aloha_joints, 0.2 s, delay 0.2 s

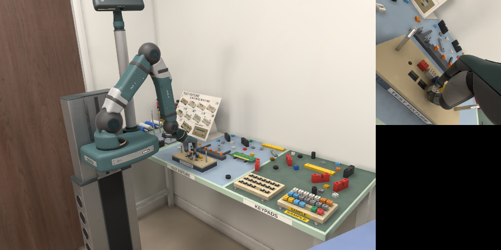R joints -81 34 140 -35 -11, 116 419 908, 13 6 -99, -1 100 6, 3, tips 15 32 124, 16 56 126, 6 45 63. Torso joints 711. Base. Camera 1151 -528 1518, -71 64 -30, 68 73 -6
[-1.419, 0.587, 2.441, -0.606, -0.200, 0.04, 0.015, 0.032, 0.124, 0.016, 0.056, 0.126, 0.006, 0.045, 0.063, 0.711, 0.000, 0.000, 0.000]

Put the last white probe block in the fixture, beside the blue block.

[-1.419, 0.591, 2.440, -0.610, -0.201, 0.10, 0.015, 0.028, 0.124, 0.016, 0.059, 0.126, 0.006, 0.045, 0.063, 0.711, 0.000, 0.000, 0.000]
